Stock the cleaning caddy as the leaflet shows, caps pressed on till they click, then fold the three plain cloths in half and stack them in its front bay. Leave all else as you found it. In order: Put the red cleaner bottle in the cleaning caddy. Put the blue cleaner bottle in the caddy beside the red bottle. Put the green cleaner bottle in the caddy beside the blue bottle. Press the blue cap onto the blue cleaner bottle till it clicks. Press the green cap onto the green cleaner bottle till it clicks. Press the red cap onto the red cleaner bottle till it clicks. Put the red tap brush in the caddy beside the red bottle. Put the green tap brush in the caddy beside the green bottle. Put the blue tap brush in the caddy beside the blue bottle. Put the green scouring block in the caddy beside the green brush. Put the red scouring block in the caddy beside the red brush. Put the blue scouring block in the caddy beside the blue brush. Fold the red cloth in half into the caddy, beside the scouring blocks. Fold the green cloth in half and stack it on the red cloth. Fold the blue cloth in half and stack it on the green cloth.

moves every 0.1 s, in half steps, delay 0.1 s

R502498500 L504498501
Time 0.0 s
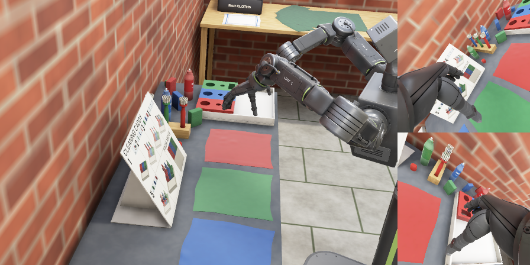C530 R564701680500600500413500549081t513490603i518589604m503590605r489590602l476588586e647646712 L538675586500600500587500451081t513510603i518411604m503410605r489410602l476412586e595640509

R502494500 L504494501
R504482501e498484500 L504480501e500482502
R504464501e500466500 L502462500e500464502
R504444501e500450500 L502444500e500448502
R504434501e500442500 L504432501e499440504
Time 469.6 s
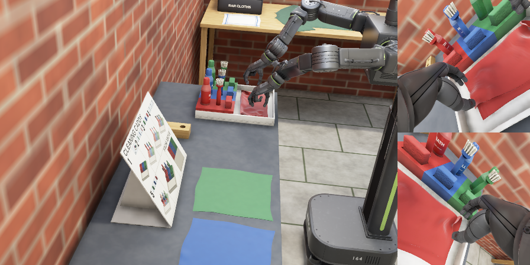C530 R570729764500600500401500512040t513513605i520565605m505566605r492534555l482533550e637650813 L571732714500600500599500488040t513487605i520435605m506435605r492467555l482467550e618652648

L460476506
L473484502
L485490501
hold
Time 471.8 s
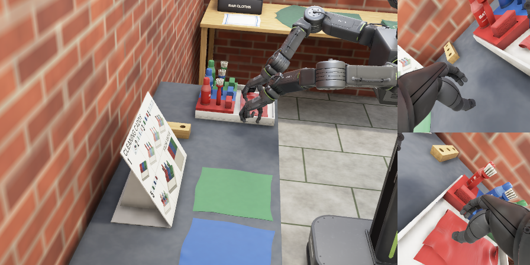C530 R564729714500600500401500513040t513513605i520565605m505566605r492534555l482533550e632650763 L558728664499600500599501488040t513487605i520435605m506435605r492467555l482467550e611650600

B499572500
B499573500
B500573499
R502498498 B500572500
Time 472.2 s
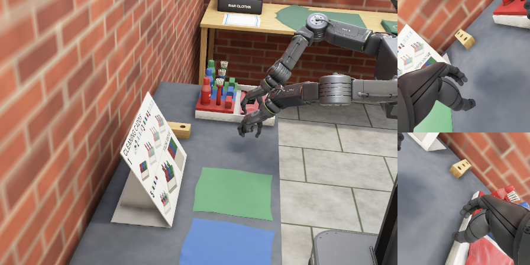C530 R561729684500600500401500513040t513513605i520565605m505566605r492534555l482533550e628650733 L555728635499600500599500488040t513487605i520435605m506435605r492467555l482467550e608650570

B499572500
B499570500
B499568499
B500565500
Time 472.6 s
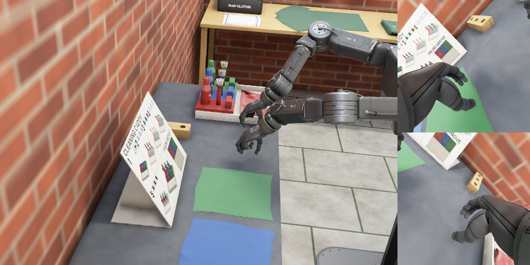C530 R557729654500600500401500513040t513513605i520565605m505566605r492534555l482533550e625650703 L551729605500600500599500488040t513487605i520435605m506435605r492467555l482467550e604650541

B500562500
B500557500
B499553499
B499548500
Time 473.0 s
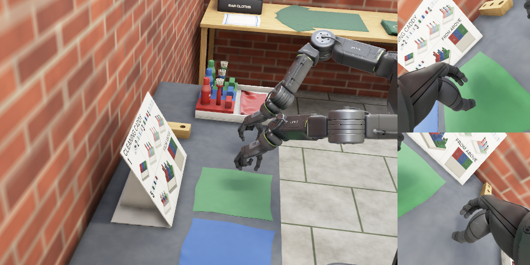C530 R554729628500600501401500513040t513513605i520565605m505566605r492534555l482533550e622650677 L548729579500600500599500487040t513487605i520435605m506435605r492467555l482467550e601650515

B500543500
B500537500
B500531500
B499524500
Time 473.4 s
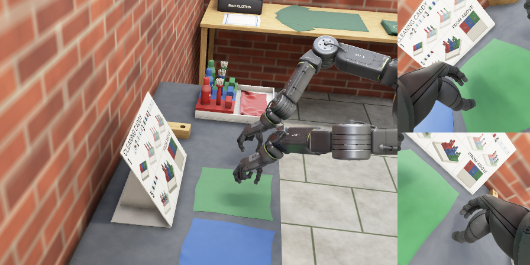C530 R552729610500600501401500513040t513513605i520565605m505566605r492534555l482533550e620650659 L546728560499600500599501487040t513487605i520435605m506435605r492467555l482467550e599650496

B500518500
B500511500
hold
hold
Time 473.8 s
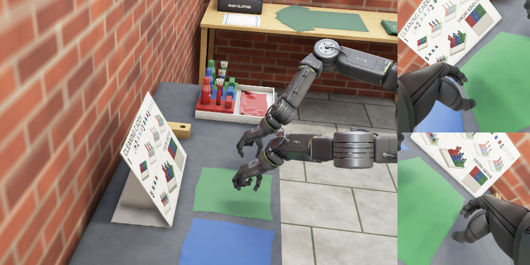C530 R551729602500600501401500513040t513513605i520565605m505566605r492534555l482533550e619650651 L545728552499600500599501487040t513487605i520435605m506435605r492467555l482467550e598650489

hold
hold
hold
hold
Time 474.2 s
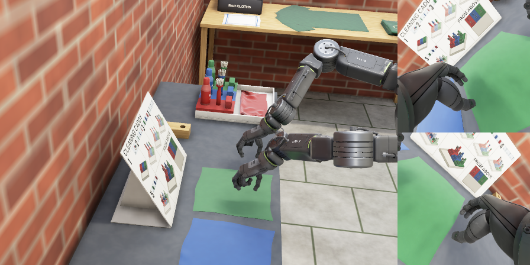C530 R551729602500600500401500513040t513513605i520565605m505566605r492534555l482533550e619650651 L545728553500600500599500487040t513487605i520435605m506435605r492467555l482467550e598650488

R495506497t500495500i500505500m500505500 L495506497t500505500i500495500m500494500
R488512498t500493500i500507500m500507500 L486512497t500507500i500493500m500493500
R478524495 L477524495
R471530494500500502500 L469532493
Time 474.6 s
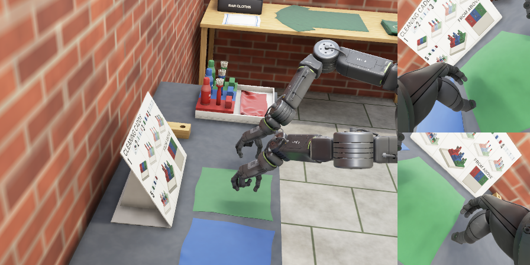C530 R551729602500600500401500513047t513509605i520569605m505569605r492534555l482533550e618651650 L544729552500600500599500487047t513490605i520431605m506430605r492467555l482467550e598650489

R465536493 L463536492
R463538492 L461538492
R463540492 L463540492
R467542493 L465542493
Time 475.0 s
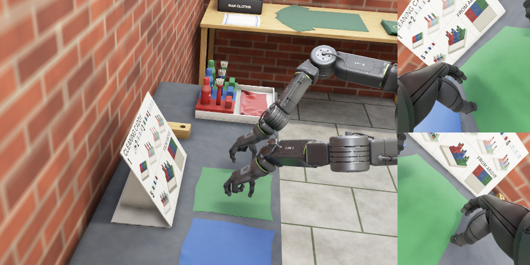C530 R545735601500600500401500513054t513506605i520572605m505572605r492534555l482533550e616655646 L538735551500600500599500487053t513494605i520428605m506428605r492467555l482467550e597655491

R475542495 L473542492
R484540497 L482542496e498534520
R492534498 L492536498e498526518
R498526500 L498528500e499518516
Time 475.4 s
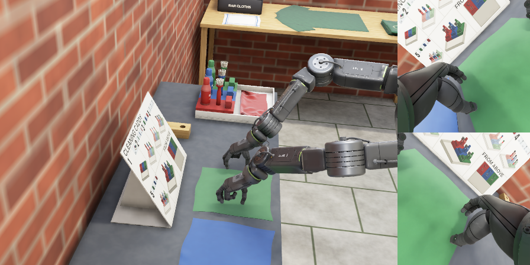C530 R540742600500600500401500513054t513506605i520572605m505572605r492534555l482533550e614661641 L533741550500600500599500487053t513494605i520428605m506428605r492467555l482467550e596660494

hold
R502508500500500502500
L502502498
hold
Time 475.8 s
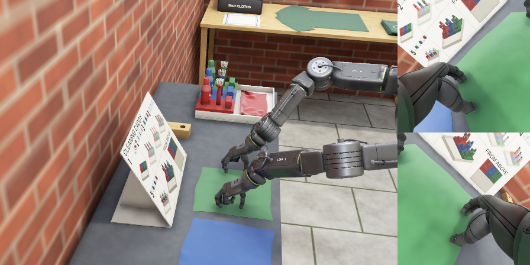C530 R540745600500600500401500513054t513506605i520572605m505572605r492534555l482533550e613663640 L533745550500600500599500487053t513494605i520428605m506428605r492467555l482467550e596662495

L502500498
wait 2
R504500499 L504500501
R504504501 L504504501
R504506501 L502506500
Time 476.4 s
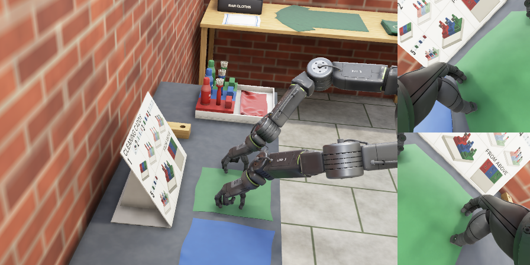C530 R540745600499600500401499513054t513506605i520572605m505572605r492534555l482533550e613664640 L533745550500600500599500487053t513494605i520428605m506428605r492467555l482467550e596662495

R502506500 L502506500
R502506498 L502506500
R502506498 L502506498
R502506498 L502508498
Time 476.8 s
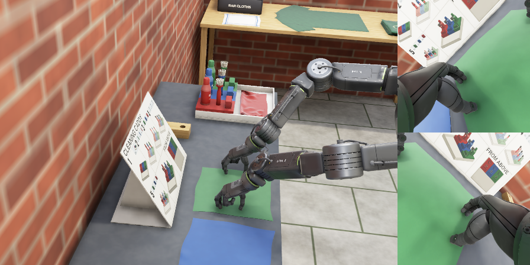C530 R540747600499600500401499513054t513506605i520572605m505572605r492534555l482533550e613665640 L533747550500600500599500487053t513494605i520428605m506428605r492467555l482467550e596663496

R502506500 L502508498
R502508500 L504508499m499499500
hold
hold
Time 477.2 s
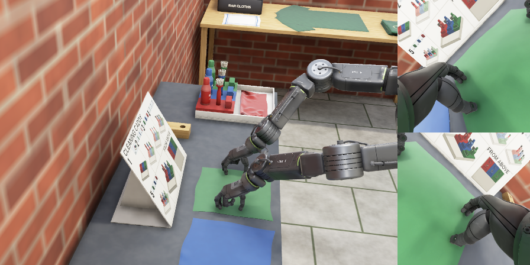C530 R540747599499600500401499513054t513506605i520572605m505573605r492534555l482533550e613665640 L533747550499600500599501487053t513494604i520428605m506428605r492467555l482467550e596664496

hold
Rt500502500i500497500m500497500 Lt500497500i500504500m500503500
R502506500t500507500i500491500m500492500 Lt500491500i500509500m500508500
Rt500511500i500489500m500488500 Lt500489500i500511500m500512500
Ri500495500 Li500505500
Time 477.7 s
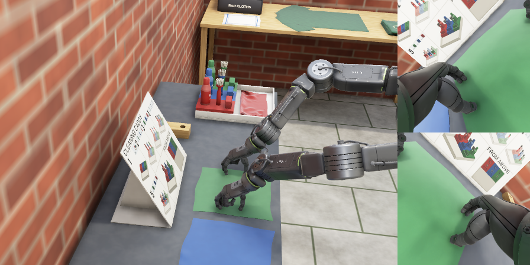C530 R540747599499600500401499513052t513506605i520569605m505572605r492534555l482533550e613665639 L533747550499600500599501487051t512493604i520431605m505427605r492467555l482467550e596664496

Rt500499500i500495500m500501500 L500506498t501500500i500505500m500498500
R502504500t501511499i500495500m500496499r500500499l500500499 Lt501493500m500502500
Rt502522496i499489498m500491497r500500497l500500498 Lt502481497i499509498m500507498r500500498l500500498
Rt503532492i499486496m499486496 Lt502470493i498513497m499513497
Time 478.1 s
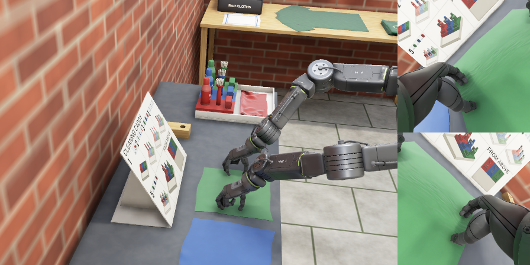C530 R540747599499600500401499513043t512508605i520561605m505567605r492534555l482533550e613665639 L533747550499600500599501487044t512491605i520437605m506433605r492467555l482467550e596664496

R500506502t503532491i499487496m499486496l501500498 Lt503467491i498514496m499514496r500500497
Rt501519494i499489498m500489498r500500498l501501498 Lt503471491i499512497m499511497l501500498
Rt498483505i501512503m501507503r500500502l500500502 Lt501490497i500508499m500507499r500500498
R504496499i501516504m501510504r500500502l500500501 L504496499t500501502i500505501m500501502r500500498l501500498
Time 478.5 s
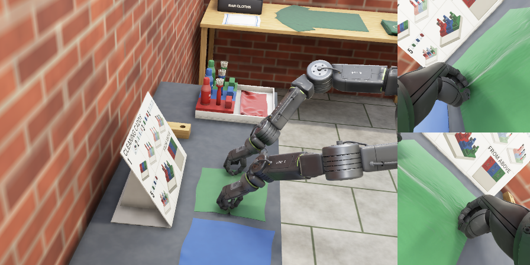C530 R539748600499600500401499513000t515539598i519547602m505551601r492534552l482533547e613666639 L532748550500600500599500487003t514464599i518449602m505447601r492467553l482467548e596664496

Ri502519503r500500502 Lt499500501i500506500m500501501r500500498l500500498
Rt499489502i502516502m500506502r500500502l500500501 Lt500498500i499507499m500502501r499500498l500500498
Rt499492501i501512501 Lt500495499i499507499m500504500r499500498l500500498
Rr500500501 L502502500m500504500r500499498
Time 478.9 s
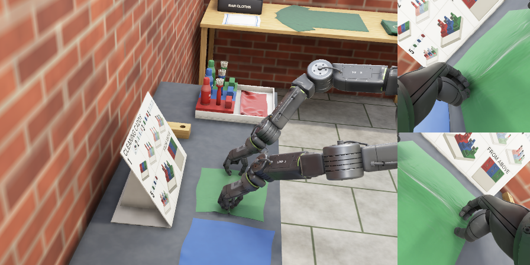C530 R540747599499600500401499513026t513521604i520561605m506560605r492534554l482533549e613665640 L533747550499600500599501487002t514465601i519451604m505450602r492467550l483467546e596664496

Rt500493501m500503501 Li500507498r500499498l500499499
Ri501504501 Lt500498500i500506499m500501500l500499499
Rt500495501i500501500 Lt500501501i500505499m500500501r500499499
Ri500499500 Lt499503502i499503500m501499501l500499499
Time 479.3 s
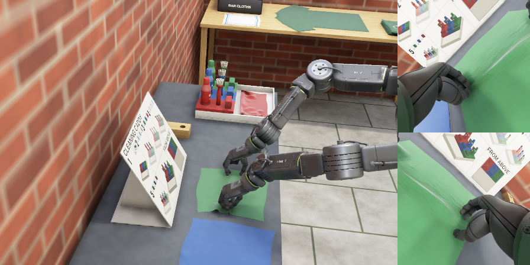C530 R540747599499600500401499513033t512518604i520567606m505561605r492534555l482533550e613665640 L532747550499600500599501487000t514465601i520452605m505452603r492466548l482466544e596664496

Ri500499500 Lr500499500l500499500
Ri500498500 Lt500502501i500502500r499499501l500500501
Ri500497500 Lr499500503l500501502
R504502501t500488501i500504500m499510501 Lt501494499i500504499m500503500l500501503
R504496501t500482499i500509499m499516500 Lt501484494i498509497m499507497r500500502l500500502
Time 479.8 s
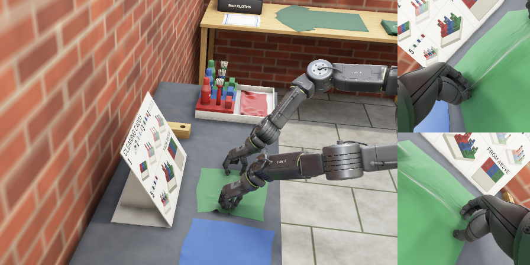C530 R540747599499600500401499513033t513517604i520565606m505561605r492534555l482533550e613665640 L532747550499600500599501487004t513469604i520454605m506451604r491465549l482466544e596664496

R504494501t500481499i500511499m499517500 Lt503475488i497514494m499512494r500500499l501500500
Rt500483498i500504499m500513499 Lt503476487i497515493m499511494l501499498
R502494500t500496499i500498500m500503499 Lt503477488
Rt501514500i499492500m501490499r500500499l500500499 Lr500499498
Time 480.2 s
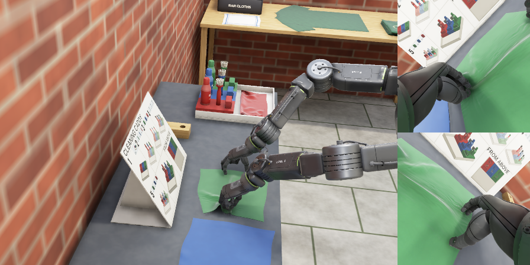C530 R540747600499600500401499513064t512500604i520575605m504578605r492534555l482533550e613665640 L532747550499600500599501487000t513465603i520455605m505455603r491465550l482466545e596664496

Rt500504501i500498500m501498500r499500500l501500500 Lm499508496l500500499
Rt500505501m501496501r500500501 Li501516493m499508496r500499498
Rr500500501l500500501 Ll500500499
hold
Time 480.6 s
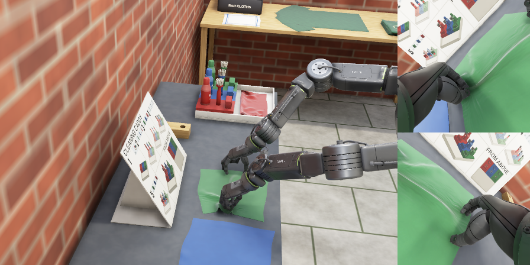C530 R540746600499600500401499513054t513506604i520570605m506574605r491534555l482533550e614665640 L532747551499600500599501487000t513465603i516455605m504457603r491464548l482466544e596664496

R500498500t500501500 Lt502477488m501508496l500499499
R498498500 Lt502477488i495514494
hold
hold
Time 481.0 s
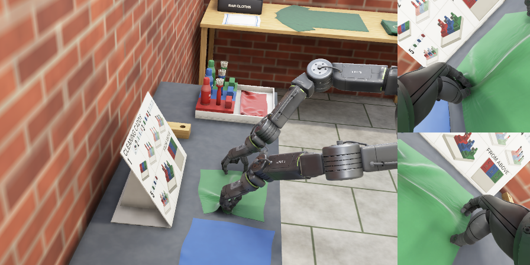C530 R539746599499600500401499513053t513506605i520571605m506572606r492534556l482533550e613665640 L532747550499600500599501487000t514464602i521456605m502458602r491464547l482465543e596664496

Li499516493
hold
hold
hold
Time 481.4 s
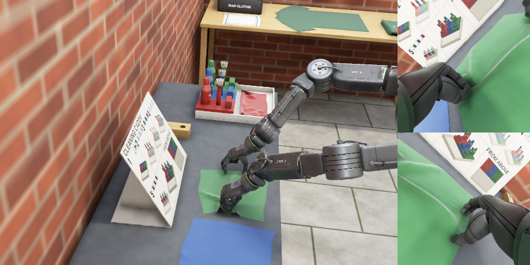C530 R539746599499600500401499513053t513507605i520571605m506572606r492534556l482533550e613665640 L532747550499600500599501487000t513464603i518456605m502458602r491464547l481465543e596664496

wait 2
R502500498
R501502496
R501506494
R501508496
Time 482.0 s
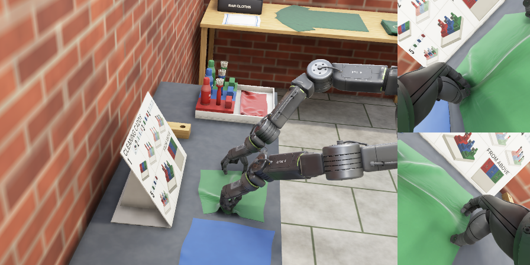C530 R539747599499600500401499513053t513507605i520571605m506572606r492534556l482533550e613665639 L532747550499600500599501488000t513465603i519456606m502458602r491464547l481465543e596664496

R502508498
R502508500
R502508500
Rt500501500
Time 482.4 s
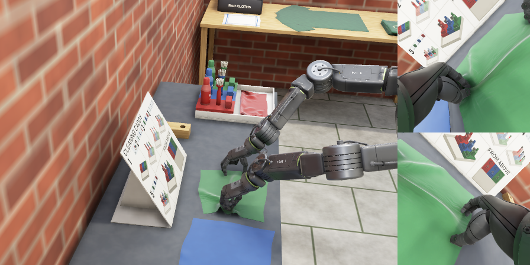C530 R539747599499600500401499513053t513506605i520571605m506572605r492534556l482533550e613666639 L532747550499600500599501488000t513465603i519456606m502458602r491464547l481465543e596664496

Lt503477488
hold
Rt500502500
hold
Rm499500500
hold
Rt501503500
Rt501503500
Rt501506500i500494500m501495500
R504506501
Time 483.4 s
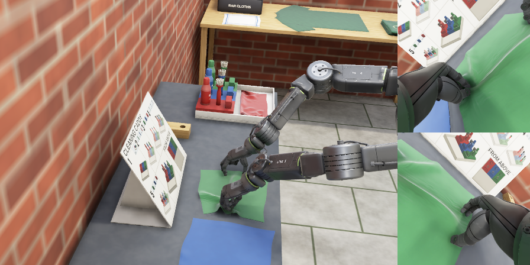C530 R539747598499600500401499513053t512506604i520571605m505572605r492534556l482533550e613666638 L532747550499600500599501488000t513465603i519456606m502458602r491464547l481465543e596664496

hold
Ri500495500
Ri500495500m500495500
Rt501501500
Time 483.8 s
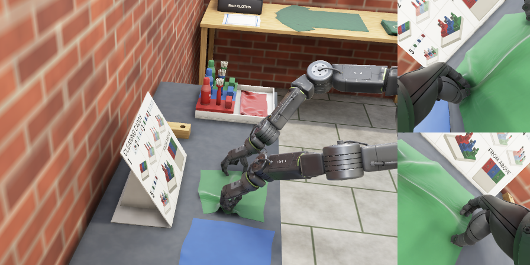C530 R539747598499600500401499513048t512507604i520564605m505570605r492534556l482533550e613666638 L532747550499600500599501488000t513465603i519456606m502458602r491464547l481465543e596664496

R502504502i500496500
Ri500496500m500495500
R504506501
R504506501i500496500m500495500
Ri500497500
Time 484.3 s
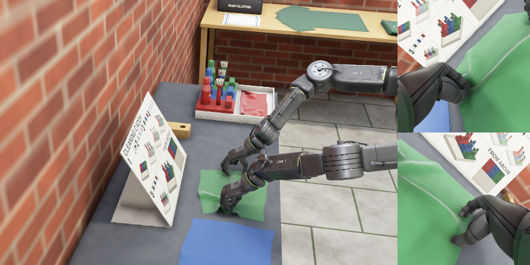C530 R539747598499600500401499512045t512506604i520558605m506568605r492534556l482533550e613666638 L532747550499600500599501488000t513465603i519456606m502458602r491464547l481465543e596664496

Ri500496500m499500500
Ri500496500
hold
Ri500496500
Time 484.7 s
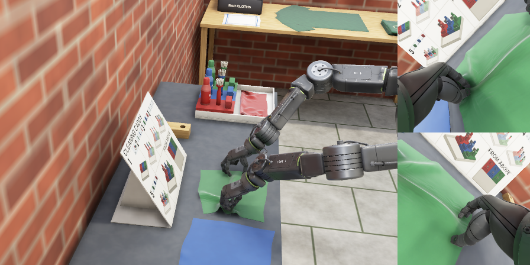C530 R539747598499600500401499512042t512506604i520553605m505569605r492534556l482533550e613666638 L532747550499600500599501488000t513465603i519456606m502458602r491464547l481465543e596664496

Ri500496500
R503508503i500495500
Rt501502500i499498500
R504506501t501514499i498494498m500495499r500500499l501500499
Rt502526497i498489496m500489498r500500497l501500498
Rt503533492i497484493m500484496
Rt503531492i498486495m500487497l501500498
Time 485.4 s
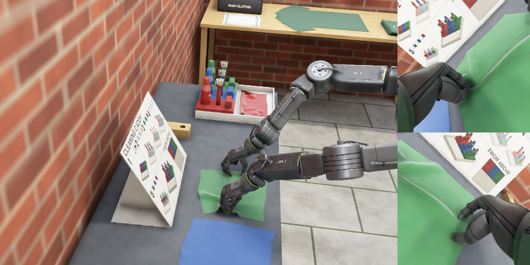C530 R539747598499600500401499513032t512512604i519548604m505564604r492534555l482533549e613666639 L532747550499600500599501488000t513465603i519456606m502458602r491464547l481465543e596664496

R502506502t502522492i498489497m500489497r500500498l500500498
Ri498489498m500493499r500500498
R504504501t502516494i497487496m500494499r500500498l500500498
Rt502518492i497485494m500495499r500500498
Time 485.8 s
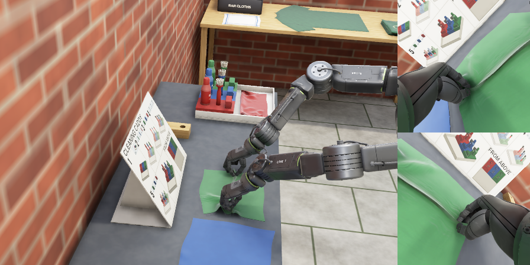C530 R539748598499600500401499513002t513531601i518541604m505549601r492534552l482533547e613666639 L532747550499600500599501488000t513465603i519456606m502458602r491464547l481465543e596664496

Rt503520491i496484493m500495499r500500498l500501498
Rt503521491m500494499r500500498
Rr500500498l500501498
R504506501t503523490m500493498r500501498
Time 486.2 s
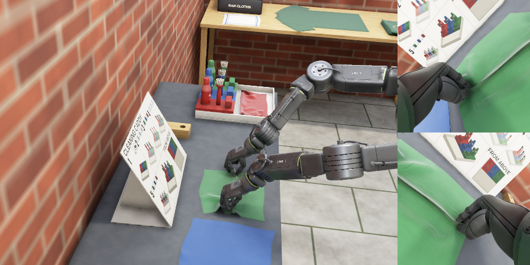C530 R539747598499600500401499513000t513531602i520540605m505545601r492533550l482534545e613666638 L532747550499600500599501488000t513465603i519456606m502458602r491464547l481465543e596664496

hold
Rt503523490l500501499
Rt503524489m499493496r500501499
hold
Rm499492496
Rr499501499
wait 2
R503504503r500501500
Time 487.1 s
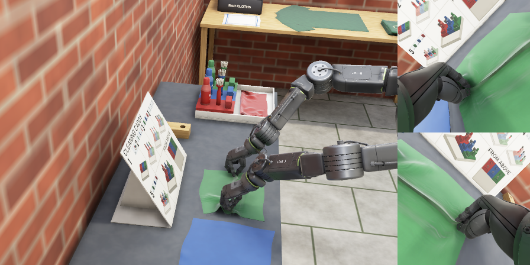C530 R539747598499600500401499513000t512532602i521540605m505545603r491536547l482535543e613666638 L532747550499600500599501488000t513465603i519456606m502458602r491464547l481465543e596664496

hold
R503506503
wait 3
R503500503500500498500 L502498500
R503494503 L502490500500500498500
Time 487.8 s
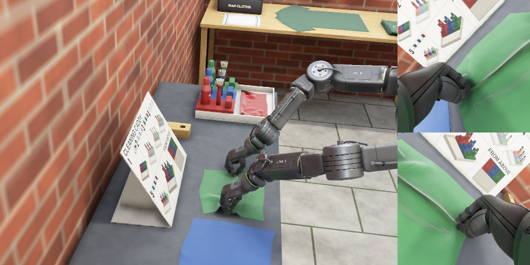C530 R539747598499600500401499513000t513532602i521540605m505545603r491536547l482535543e613666639 L532747550499600500599501488000t513465603i519456606m502458602r491464547l481465543e596664496

R502484502 L502482500
R502474500 L502472500m502508496
R504462501 L504462499
R504454499 L504454499
